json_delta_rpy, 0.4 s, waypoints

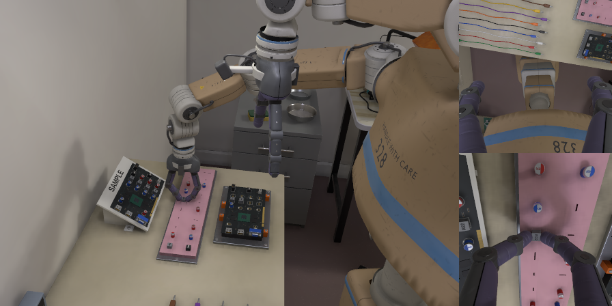R 470 -409 33, 0 0 -100, -98 21 0, 9, tips 0 -12 147, 0 13 147. L 347 9 470, 0 0 -100, 0 -100 0, 126, tips 0 75 146, 0 -74 147. Base. Camera 493 626 848, -12 -83 -54, -99 11 6

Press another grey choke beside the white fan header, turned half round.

{"right": {"position": {"x": 0.3, "y": -0.2, "z": 4.6}, "grip": 0.00, "thumb": {"thumb_x": 0.0, "thumb_y": 9.2, "thumb_z": -4.7}, "index": {"index_x": 0.0, "index_y": -13.9, "index_z": -6.3}}, "left": {"position": {"x": 0.3, "y": -0.2, "z": -0.1}, "rotation": {"roll": 0.0, "pitch": 0.1, "yaw": 0.0}}}
